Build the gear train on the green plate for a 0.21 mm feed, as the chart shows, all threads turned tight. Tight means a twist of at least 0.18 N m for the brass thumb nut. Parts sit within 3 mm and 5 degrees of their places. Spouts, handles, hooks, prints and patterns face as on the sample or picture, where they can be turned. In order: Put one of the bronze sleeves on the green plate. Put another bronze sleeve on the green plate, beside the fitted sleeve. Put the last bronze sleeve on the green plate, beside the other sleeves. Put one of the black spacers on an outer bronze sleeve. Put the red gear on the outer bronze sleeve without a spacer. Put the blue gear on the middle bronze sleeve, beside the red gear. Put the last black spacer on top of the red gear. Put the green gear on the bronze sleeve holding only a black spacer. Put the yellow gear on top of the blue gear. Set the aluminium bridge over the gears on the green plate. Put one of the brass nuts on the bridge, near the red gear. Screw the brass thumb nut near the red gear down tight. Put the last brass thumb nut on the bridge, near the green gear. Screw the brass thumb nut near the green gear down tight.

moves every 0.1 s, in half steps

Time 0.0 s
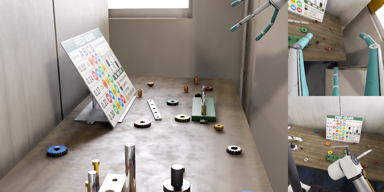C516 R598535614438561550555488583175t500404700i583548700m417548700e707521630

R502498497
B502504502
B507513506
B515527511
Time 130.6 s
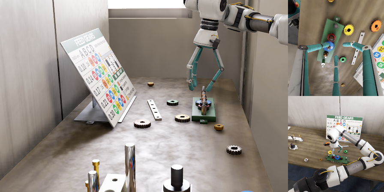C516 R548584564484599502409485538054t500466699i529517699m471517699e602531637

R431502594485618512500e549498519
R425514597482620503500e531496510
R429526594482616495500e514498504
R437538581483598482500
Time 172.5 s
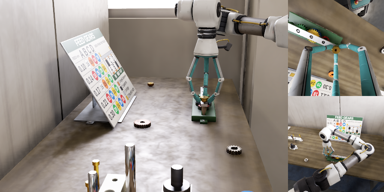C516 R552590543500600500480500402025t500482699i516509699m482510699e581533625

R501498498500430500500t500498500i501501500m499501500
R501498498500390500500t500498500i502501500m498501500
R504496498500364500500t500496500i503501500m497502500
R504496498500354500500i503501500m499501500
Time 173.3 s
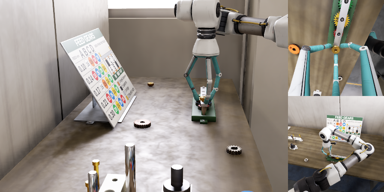C516 R552590543501600500594499466036t500476699i521512699m479512699e581533625

R504496498502350501500
R503496499500350500500
R506496499500350500500
R503498499500352500500
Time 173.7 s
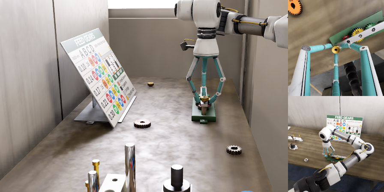C516 R552590543500600500586500551036t500476699i521512699m479512699e581533625

R503498499499352502500
R503498499499350502500e504504505
R503496499500350500500
R503496499500350500500
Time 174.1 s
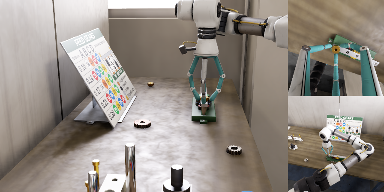C516 R552590543500600500514500599036t500476699i521512699m479512699e581534625

R503496499500350500500
R504498500500350500500
R504498500499350502500
R503498499499352502500
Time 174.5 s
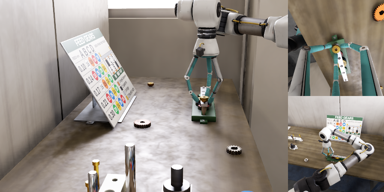C516 R552590544500600500432500573036t500476699i521512699m479512699e581534625

R503496499499352502500
R504496498500350500500
R504496498502350501500
R502498497502350501500
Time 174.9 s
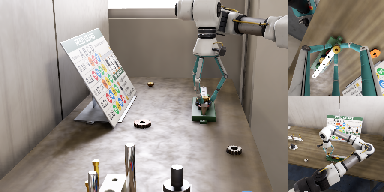C516 R552590543500600500400500494036t500476699i521512699m479512699e581533625

R501498498500350500500
R503498499500358500500
R503498499500400500500
hold
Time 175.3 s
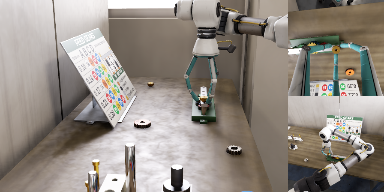C516 R552590543500600500436500423036t500476699i521512699m479512699e581533625

R503496499500484500500
hold
hold
hold
R503498499500502500500t500501500i498499500m502499500
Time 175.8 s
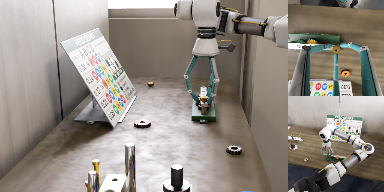C516 R552590543501600500442500419036t500476699i521512699m479512699e581533625

R503498499500504500500t500504500i496498500m504498500
R503498499500508500500
R503496499500512500500t500504500i497498500m504498500
R503496499500524500500t500504500i497498500m504498500
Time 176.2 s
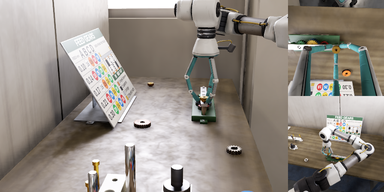C516 R552590543501600500439500421028t500480699i518510699m482510699e581533625

R504498498500540500500i496498500m499500500
R504498498500576500500t500499500i499500500m500499500
R504498498500610500500t500503499i494498498m506495498
R503498499500636500500t500507498i491496497m512493496
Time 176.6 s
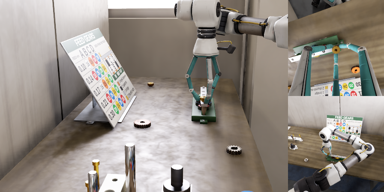C516 R552590543501600499414500450026t500481699i517509699m483510700e581533625

R503498499500646500500i491495497m510494497
R504498500500648500500i491496497
R503496499500648500500i490496497m508493497
R503498499500648500500t500507498i489496497m510492497
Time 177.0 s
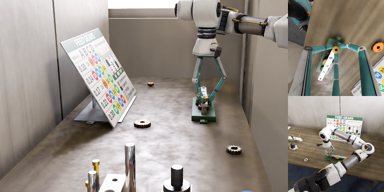C516 R552590543500600499406500533024t500482699i517508699m484510699e582532626

R503498499500648500500t500506498i490497497m508493497
R504498500500648500500
R504496500500648500500
R504496500501648498500
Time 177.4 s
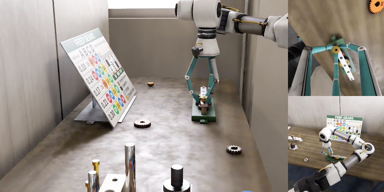C516 R552590543500600500465500594024t500482699i517508699m484510699e582532626

R504498500501648498500t500507498i488496497m509493497e501504503
R504498500500648500500t500509497i487496496m511492496
R506498499500648500500t500510497i486495495m512492495
R506496499500648500500
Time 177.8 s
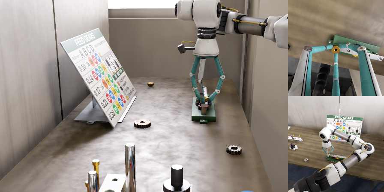C516 R551590543500600500550500587024t500482699i516508699m484509699e581533625

R504496498501648498500
R504496498500648500500i486496496
R504498498500648500500
R504496500500648500500
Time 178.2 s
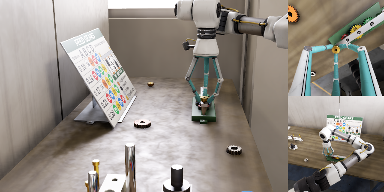C516 R552590543500600500599500517023t500482699i516508699m484509699e581533625

R503496499500648500500
R503496499500648500500
R504498498500648500500
R504498498500648500500e502502504
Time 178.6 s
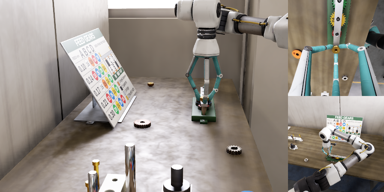C516 R552590543500600500576500435023t500482699i516508699m484509699e581532625

R504496498500648500500
R503496499500648500500
R503498499498640499500
R503496499498600499500
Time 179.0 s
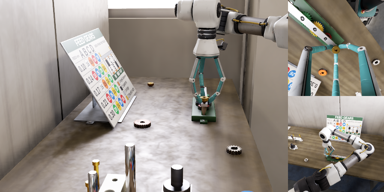C516 R552590543500600500499500400023t500482698i515509699m484510699e581533625

R503496499500552500500t500507498i490495497m511492496
Rt500506498i492496497m509493497
hold
R503496499500500500500
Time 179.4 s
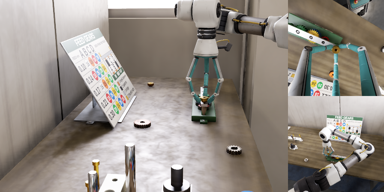C516 R552590543500600500476500403024t500482698i516509699m483510699e581532625

Rt500504499i493497498m507495498
R503498499500498500500t500501500i498499500m502498500
R503498499500494500500t500499500i501500500m499500500
R503498499500486500500t500499500i501501500m499501500
R503498499500470500500t500498500i502501500m499501500
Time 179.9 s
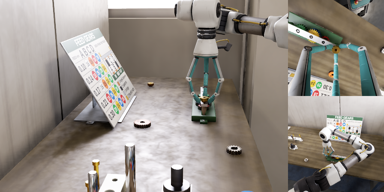C516 R552590543501600500480500402027t500481699i517509699m482510700e581532625

R503496499500430500500t500498500i502501500m498501500
R504496498500392500500t500497500i503501500m497501500
R504496498499364502500i503502500m497501500
R504498498499354502500t500498500m498501500
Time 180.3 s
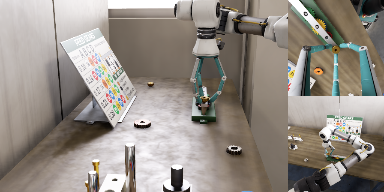C516 R552590543501600500532500405033t500477699i520511699m479512700e581532625

R503498499499350502500t500498501
R503498499502350501500
R503498499502350501500i500501500
R503498499502350501500e501504503
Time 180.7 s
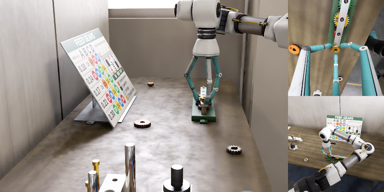C516 R552590543500600500594500465036t500475700i521512699m478512700e581532625

R503496499500350500500
R503496499500350500500
R504496498500350500500
R504498498499350502500
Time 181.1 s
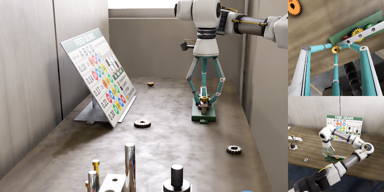C516 R552590543500600501586499551037t500475700i521513699m478512700e581533625

R504498498499350502500
R503498499499350502500
R503498499500350500500
R503496499500350500500
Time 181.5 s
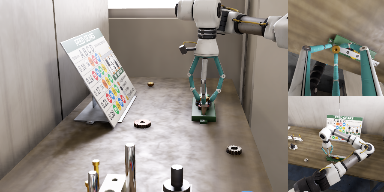C516 R552590543500600500514500599037t500475700i521513699m478512700e581532625

R503496499500350500500
R503496499500350500500
R503498499500350500500e504502505
R503498499500352500500
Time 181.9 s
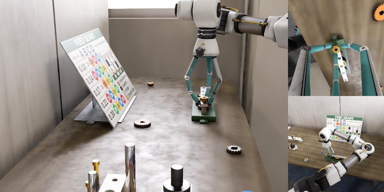C516 R552590543500600500432500573037t500475700i521513699m478512700e581532625

R503498499499352502500
R503496499499350502500
R504498500499350502500
R503498499500350500500
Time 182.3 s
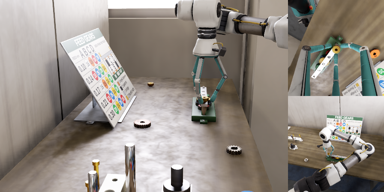C516 R552590543500600499400500494037t500475700i521513699m478512700e582532626

R503498499502350501500
R504496498502358501500
R504496498500400500500
R504498498500448500500
